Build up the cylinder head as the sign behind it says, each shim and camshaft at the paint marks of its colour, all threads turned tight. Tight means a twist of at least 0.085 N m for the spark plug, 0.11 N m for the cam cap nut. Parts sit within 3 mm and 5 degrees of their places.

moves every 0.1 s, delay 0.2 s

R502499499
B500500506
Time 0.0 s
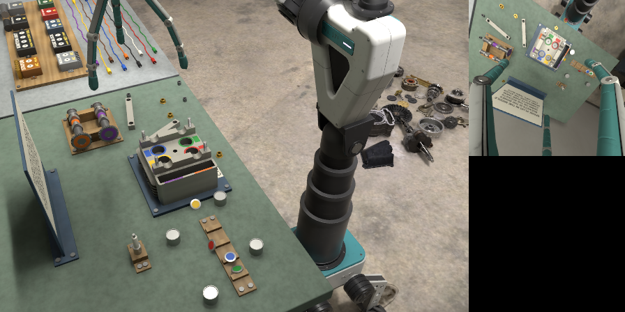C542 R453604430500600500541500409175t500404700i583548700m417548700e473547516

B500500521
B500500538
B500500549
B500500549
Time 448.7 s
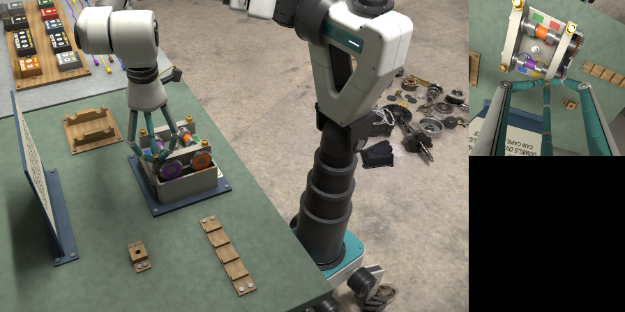C542 R457661426500600500525500403008t500490698i509506699m490505699e444593514

hold
hold
hold
R501498500500497500500t500509497i486493495m514492495
R501498500500491500500t500501500i500500501m500500501
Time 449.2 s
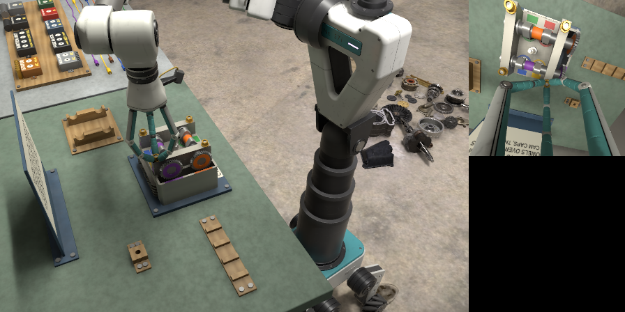C542 R457661426500600500520500402008t500490698i509506699m490505699e445589514

R501498500500471500500t500499500i501500500m499500500
R501499499500449500500t500498500i501501500m499501500
R502499499500434501500t500498500i501500499m499501499
R502499500500427501500t500498499i502501499m498502499e499506502
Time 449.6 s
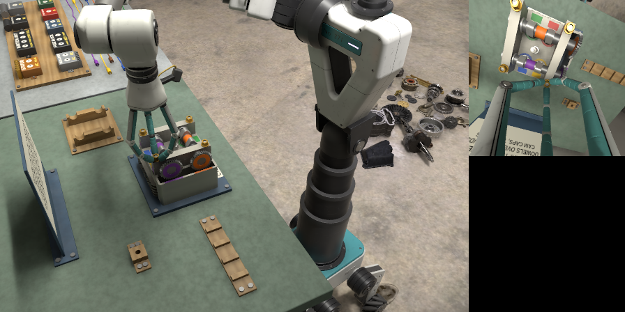C542 R457660426500600500532500405011t500489699i510507700m489505700e445590514

R502499500501425501500t500498499i503500499
R502499500501425500500
R502500499501425500500t500499501i502501500m498501500
R501499500500425500500t500499501
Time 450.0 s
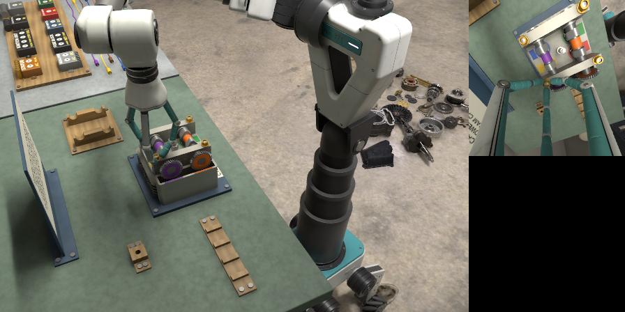C542 R457660426500600500590500457016t500486698i512508699m487507699e444592514

R501499500500424500500t500499501e499506502
R502499500500424500500i501500500m500501500
R502499500500424500500t500499500
R502498499500425500500
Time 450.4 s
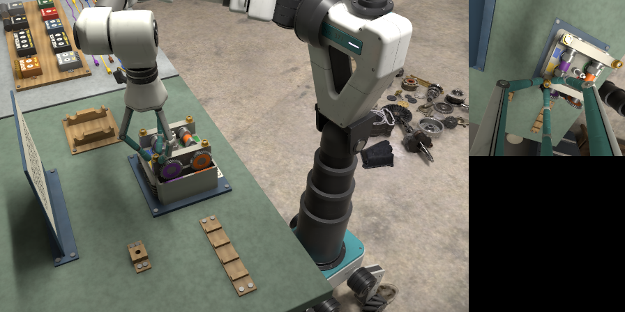C542 R457661426500600500595500532020t500484699i514509699m485508699e444594513

R501498500500425500500t500499500
R501499500500425500500e500503502
R501499500500424500500
R502499500500424500500
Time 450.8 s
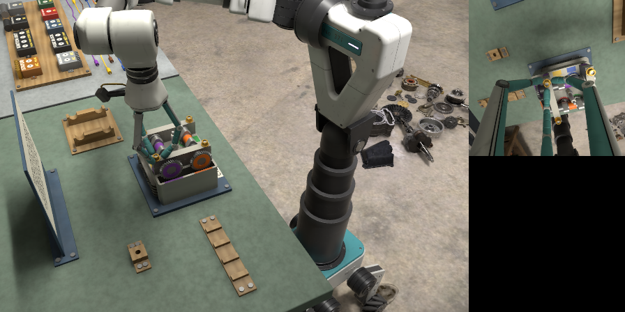C542 R457660426500600500524500597021t500483699i515509699m485509699e443596513

R502500500500424500500
R501500499500425500500
R501498499500425500500
R502498500500425500500
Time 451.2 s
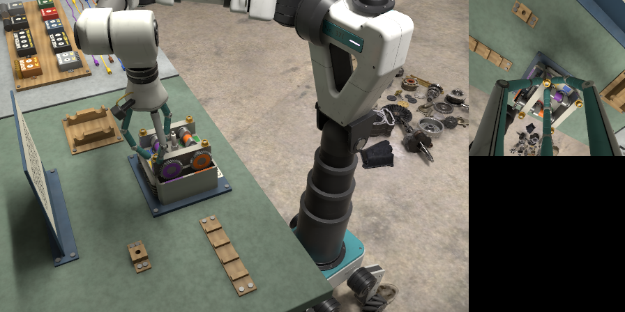C542 R457661426500600500440500580021t500483699i515509699m485509699e443598513

R502499500500425500500
R502499500500424500500e499504504
R501499500500424500500
R501499500500428500500
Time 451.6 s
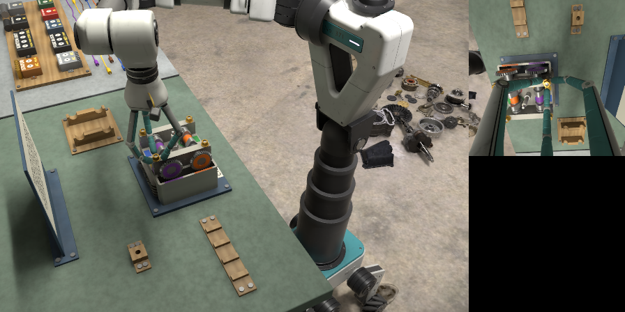C542 R457660426500600500400500505021t500483699i515509699m485509699e443600513

R501498499500449500500
hold
hold
R502499500
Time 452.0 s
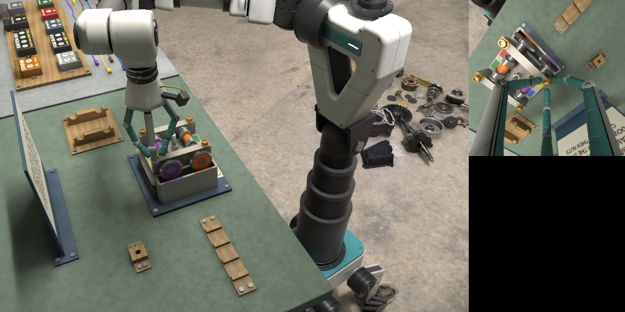C542 R457661426500600500427500431021t500483699i515509699m485509699e443601513

hold
hold
hold
Rt500502500i498499500m501499500
Rt500504500i496498500m503498500
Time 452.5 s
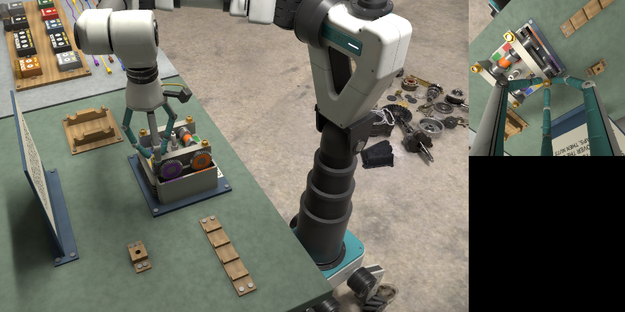C542 R457661426500600500433500425021t500483699i515509699m485509699e443601513

hold
Rt500504500i496498500m503498500
Rt500499500i500499500m500500501
Rt500511496i485491494m514492494
Rt500523490i471483485m529483485
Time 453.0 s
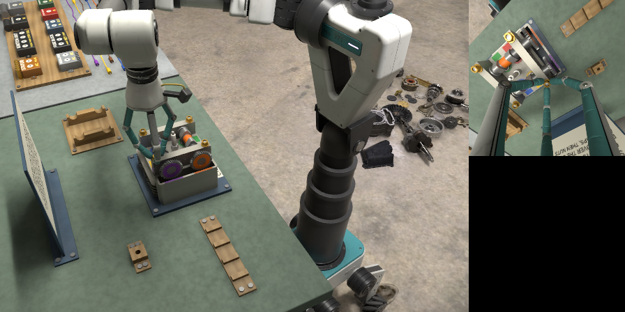C542 R457661426500600500433500426013t500487699i511507699m488507699e443601513

Rt500519493i476486489m523487489
R502498500500503500500t500520492i473484486m526485487
R501498500500524500500t500524490i468480482m532482483
R501498500500548500500t500527488i465479480m535480481e501494502
R502498500500566500500i463479479m535479480
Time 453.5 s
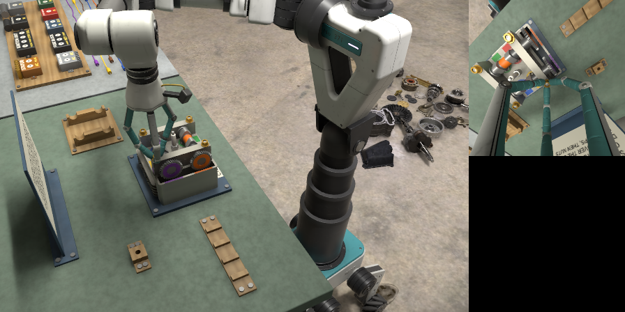C542 R457661426500600500431500427008t500490698i509506698m491505698e443601513

R502498499500573500500t500528487i461480478
R502498499500575500500i460481477m533477480
R502498499500576500500t500530486i457480475m535476478
R501498499500576500500t500534483i453477470m540473473
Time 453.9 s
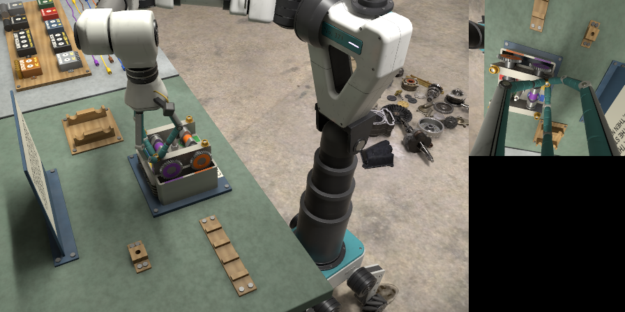C542 R457661426500600500400500492008t500490697i511504698m493506698e443599513

R501498499500577500500t500537481i450475467m544471470e501494502
R501498499500577500500
R501498500500577500500t500538481i449475466m544470469
R501498500500576500500
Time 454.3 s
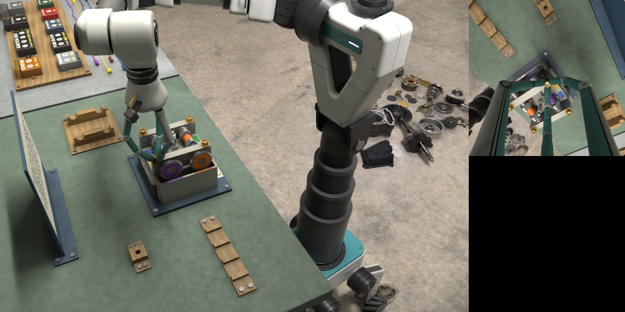C542 R457661426500600500424500565007t500490697i510504698m493506698e443599513

R501498500500576500500t500537481
R501498500500576500500e500494503
R501498500500576500500
R501498500500576500500
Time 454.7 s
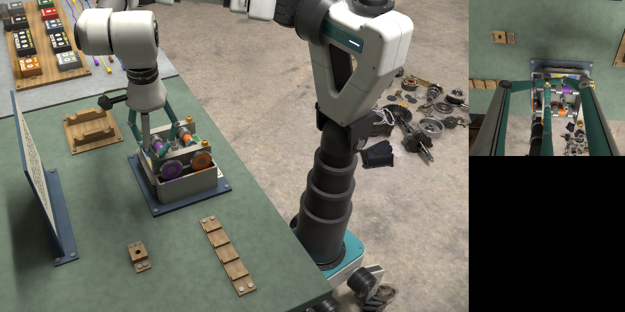C542 R457661426500600500514500599007t500490697i510505698m492506698e443597513

R501498500500576500500
R502498501500575500500i448475466
R502498501500572500500e501494503
R502498501500561500500
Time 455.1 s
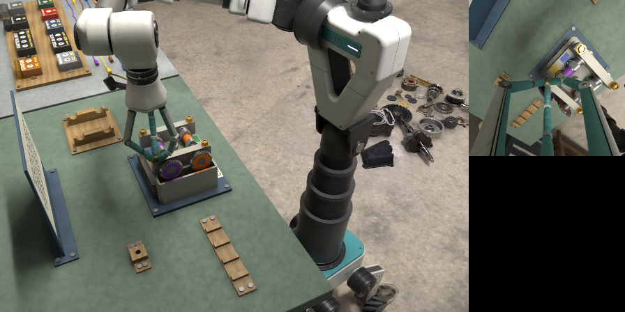C542 R457661426500600500585500552007t500491697i510505698m492506698e444595513

R502498500500549500500
R502498500500538501500
R502498500500532501500
R502498500500528501500
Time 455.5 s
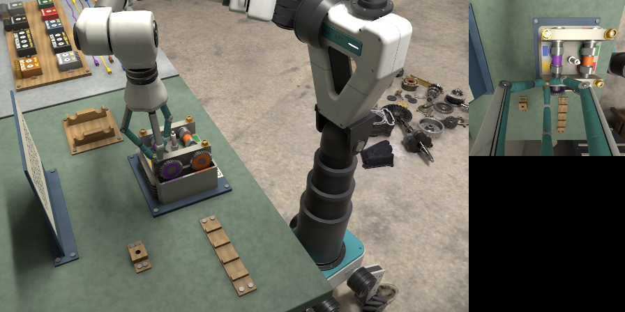C542 R457661426500600500599500485007t500490697i509505698m492505698e444593514

R502498500500526500500
R502498500500523500500i448476465m544469469
R502498500500519500500
R502498500500515500500
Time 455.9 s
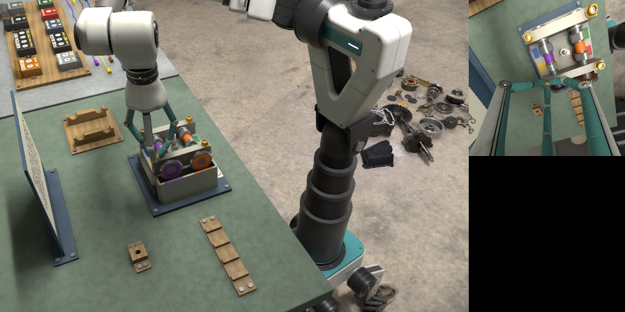C542 R457661426500600500590500457007t500490697i510504698m492506698e444593514

R502498500500512500500
R502498501500509501500t501537481i447478465m542468469
R502498501500508501500
R502498501500507501500t501537481i446479464m541467469
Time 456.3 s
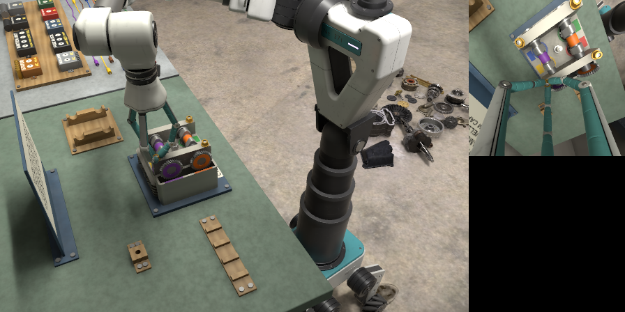C542 R457661426500600500579500439007t500491697i511504698m493507698e444592514

R502498500500507500500
R502498500500507500500
R502498500500507500500t501537481i445479464m542465469
R503498500500507501500
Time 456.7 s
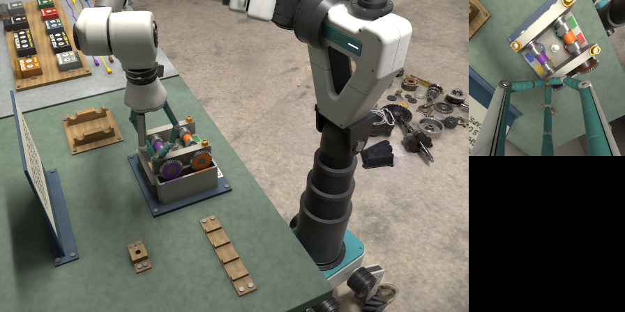C542 R457661426500600500574500432007t500491697i511504698m493507698e444592514

R503498500500507501500t501537481i444480463e500498503
R502498500500507501500
R502498500500508500500t501537481i444481463m541464469
R502498500500508500500
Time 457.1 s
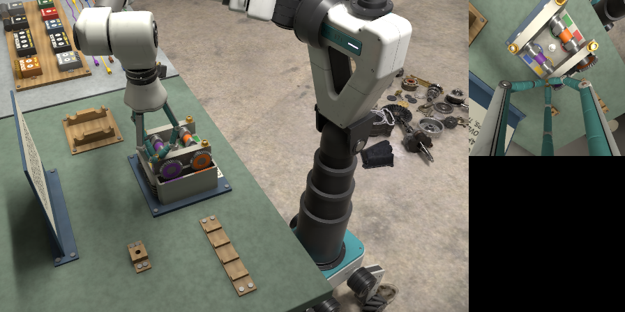C542 R457661426500600500568500427007t500491697i510504698m493507698e444592514

R502498500500508501500t501537481i444482464m540464469
R502498500500507501500
R503498500500507501500
R502498500500507500500
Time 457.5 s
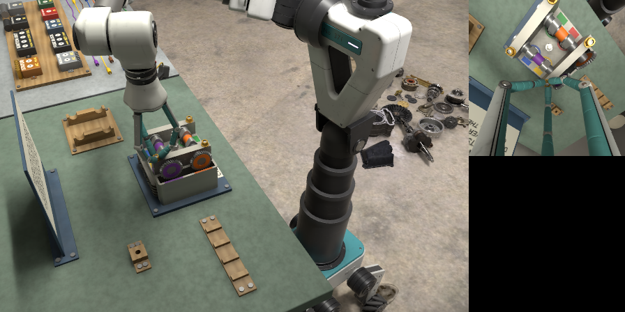C542 R457661426500600500562500421007t500491697i511504698m493507698e444591514

R502498500500508500500t501537481i443483463m539462469
R502498500500508501500t501537481
R503498500500508501500t501537481
Rt501537481i442484463m539461469
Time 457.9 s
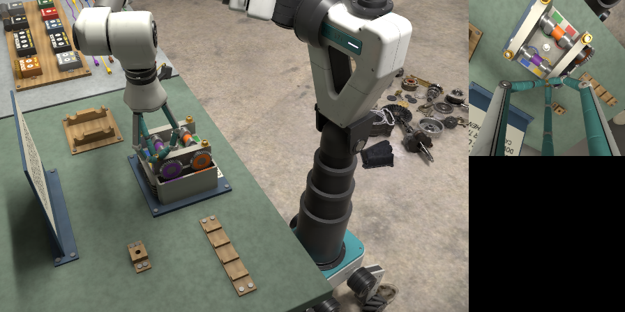C542 R457661426501600500555500417007t500491697i511504698m493507698e444591514

Rt501537481
Rt501537481
Rt501537482m538460469
Rt502537482i442485463
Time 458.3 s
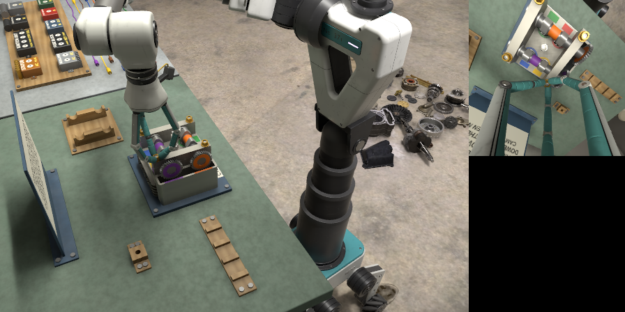C542 R457661426500600500551500414007t500490697i510504698m493507698e444591514

Rt502537482
Rt501519492i470488486m523481488
Rt500500499i500499500m501500500
Rt500499500i501500500m499500500
Rt500499500i501502500m498500500
Rt500499500i501502500m499500500
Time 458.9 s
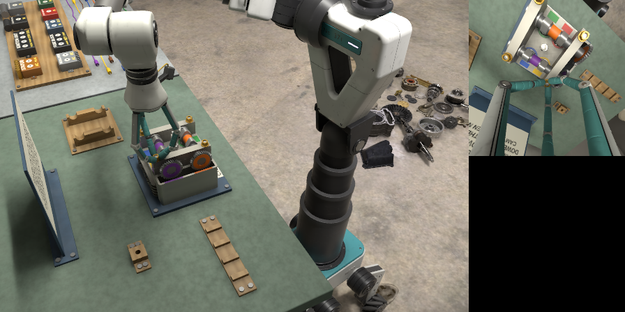C542 R457661426500600500551500414009t500489697i511503699m493508698e444591514

Rt500498500i502502500m499500500
Rt500490501i508506500m490504500
R501499500t500481501i512509500m482507500
Rt500480501i516511500m481509500
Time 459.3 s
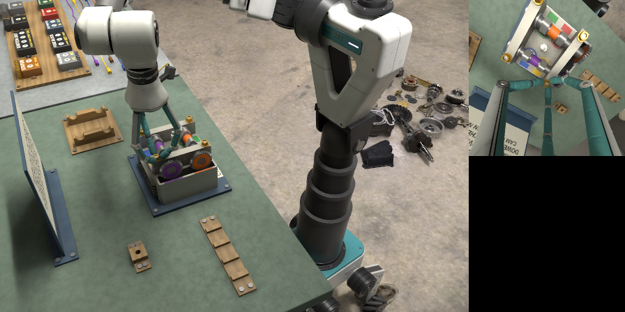C542 R457661426500600500550500414014t500486698i513505699m491509699e444591513

Rt500481501i516510501m483508501
Rt500490501i512507501m489506501
hold
Ri502502500m498501500
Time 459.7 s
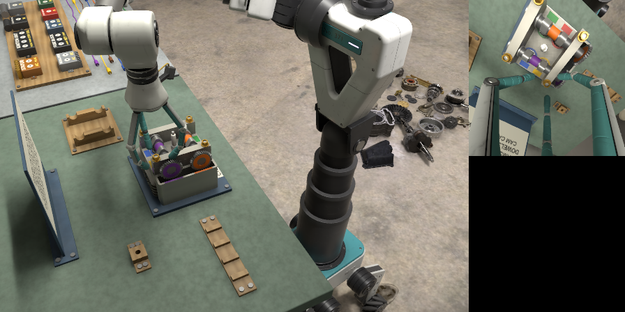C542 R457661426500600500550500414062t500461699i532518699m468519699e444591514

hold
R502492500
R502480500
R502464500
R502450499e505478501
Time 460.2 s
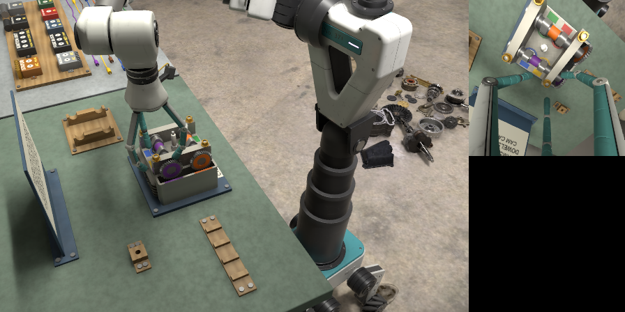C542 R457660426500600500550500414069t500459700i536521700m465521700e444591514

R502442499e506475500
R502439499e507474499
R502441500e508474498
R502446500e510470499
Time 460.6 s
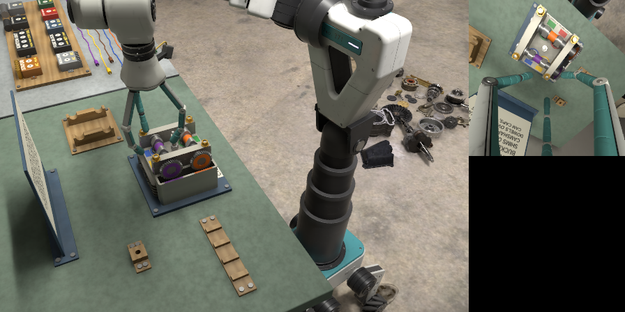C542 R457646426500600500550500414069t500459700i536521700m465521700e446584513

R502459500e510472501
R502475500
hold
hold
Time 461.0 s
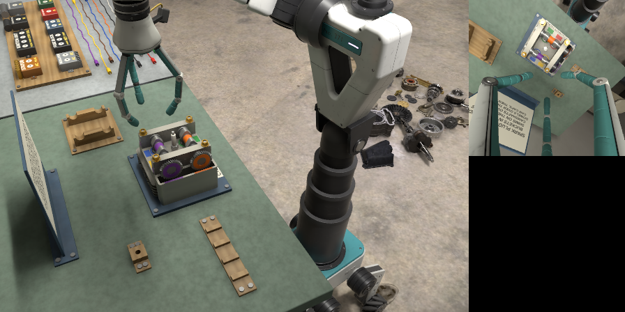C542 R457628426500600500550500414069t500459700i536521700m465521700e449574512

hold
hold
hold
hold
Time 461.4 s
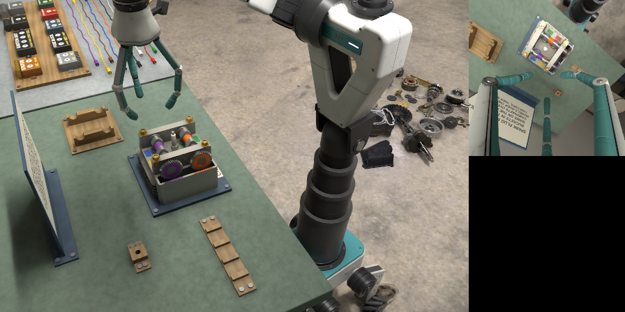C542 R457626426500600500550500414069t500459700i536521700m465521700e450572512

hold
hold
hold
hold
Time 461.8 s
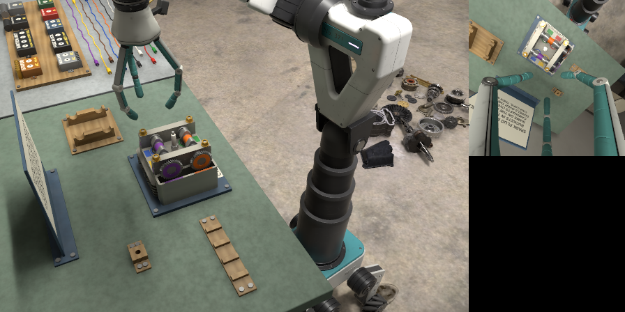C542 R457626426500600500550500414069t500459700i536521700m465521700e450572512

hold
hold
hold
hold
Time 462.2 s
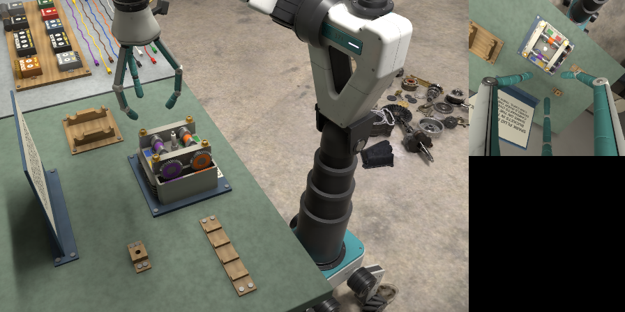C542 R457626426500600500550500414069t500459700i536521700m465521700e450572512

done
